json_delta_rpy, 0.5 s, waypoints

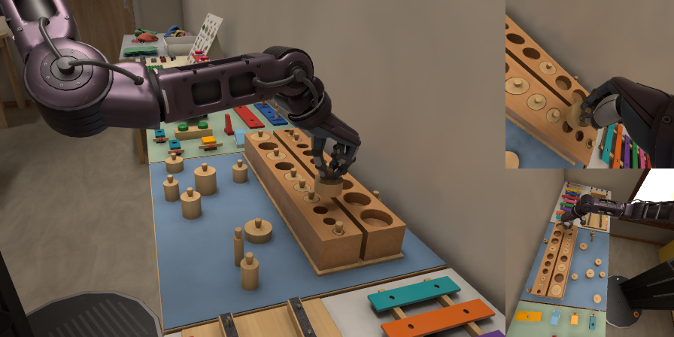R 369 -535 138, -1 0 -100, 89 -45 -1, 4, tips 12 29 105, 21 45 105, 5 46 105, -8 35 47, -18 35 43. Base. Camera -116 -827 423, 64 62 -45, 70 -72 -1

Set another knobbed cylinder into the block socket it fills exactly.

{"arm": {"position": {"x": 62.1, "y": -25.3, "z": -23.8}, "rotation": {"roll": 0.0, "pitch": -0.2, "yaw": -3.5}, "grip": 0.00, "thumb": {"thumb_x": 0.9, "thumb_y": 9.7, "thumb_z": -2.9}, "index": {"index_x": -1.3, "index_y": -3.2, "index_z": -1.2}, "middle": {"middle_x": -0.1, "middle_y": -4.9, "middle_z": -2.5}, "ring": {"ring_x": -0.1, "ring_y": 0.2, "ring_z": -0.2}, "little": {"little_x": 0.6, "little_y": -0.7, "little_z": 0.4}}, "base": {"forward": -0.1, "left": -0.1, "turn_left": 0.0}}
